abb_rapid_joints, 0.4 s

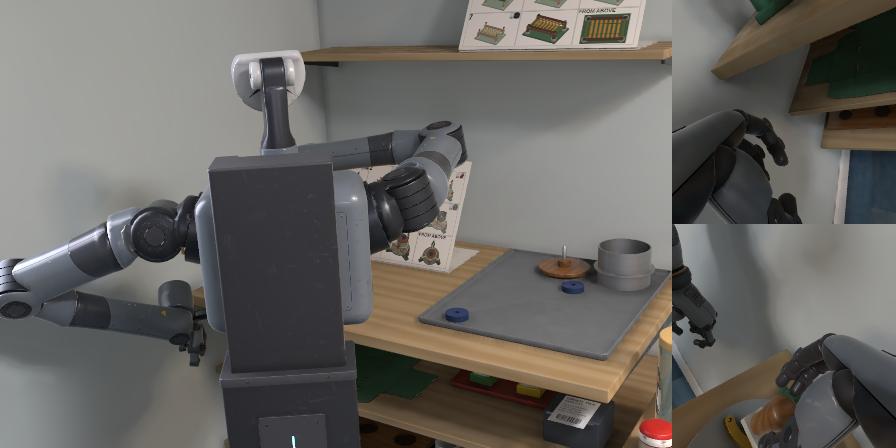R joints 90 45 -82 98 106 -46 -12, 562 70 953, -2 0 -100, 20 98 -1, 49, tips 16 14 124, 26 79 125, 6 80 124, -13 40 66. L joints -6 76 -48 131 -2 -54 85, 401 258 723, 0 0 -100, -100 -9 0, 16, tips 18 -24 107, 26 -69 109, 6 -44 75, -13 -40 67. Torso joints 596. Base. Camera -1278 -102 1530, 96 1 -29, -1 -100 -7
T_ROB_R: MoveAbsJ [90.4,45.3,-81.6,97.7,105.6,-46.3,-11.8], vmax, fine, tool0;
T_ROB_R: g_MoveTo 49.3;
T_ROB_R: Set_thumb [16.4,13.7,123.9];
T_ROB_R: Set_index [26.5,79.2,124.7];
T_ROB_R: Set_middle [5.6,79.8,124.4];
T_ROB_R: Set_ring [-13.1,40.1,66.2];
T_ROB_L: MoveAbsJ [-5.6,75.8,-48.2,131.5,-2.1,-53.9,84.8], vmax, fine, tool0;
T_ROB_L: g_MoveTo 15.9;
T_ROB_L: Set_thumb [17.5,-24.0,107.4];
T_ROB_L: Set_index [26.0,-68.8,109.0];
T_ROB_L: Set_middle [5.6,-43.9,74.9];
T_ROB_L: Set_ring [-13.1,-40.4,66.6];
Set_torso [596.3];
Set_base [0.0,0.0,0.0];

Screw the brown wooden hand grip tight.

T_ROB_R: MoveAbsJ [85.9,27.2,-66.5,66.8,122.0,-82.7,-70.5], vmax, fine, tool0;
T_ROB_R: g_MoveTo 49.6;
T_ROB_R: Set_thumb [16.4,13.9,123.9];
T_ROB_R: Set_index [26.6,79.3,124.7];
T_ROB_R: Set_middle [5.6,79.9,124.3];
T_ROB_R: Set_ring [-13.2,40.1,66.3];
T_ROB_L: MoveAbsJ [-5.7,75.8,-48.2,131.4,-2.1,-53.7,84.8], vmax, fine, tool0;
T_ROB_L: g_MoveTo 16.1;
T_ROB_L: Set_thumb [17.6,-23.8,107.4];
T_ROB_L: Set_index [26.3,-68.1,109.0];
T_ROB_L: Set_middle [5.6,-44.0,74.2];
T_ROB_L: Set_ring [-13.1,-40.4,66.7];
